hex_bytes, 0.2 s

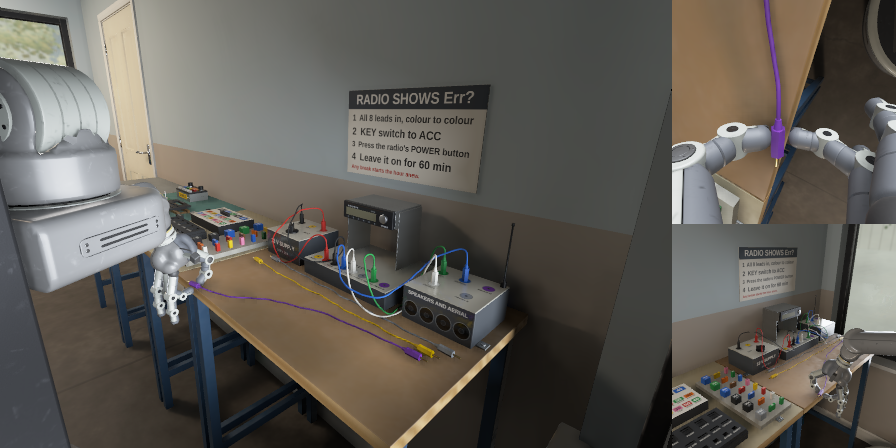R -380 467 899, 21 93 30, -54 37 -76, 16, tips 0 -24 157, 30 95 176, 0 15 160, -30 95 176. Base. Camera 1323, 0 29 96, 100 -1 0

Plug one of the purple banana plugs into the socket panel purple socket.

8057F78078757FD800E2C800800800800800800800800800800800800800800800
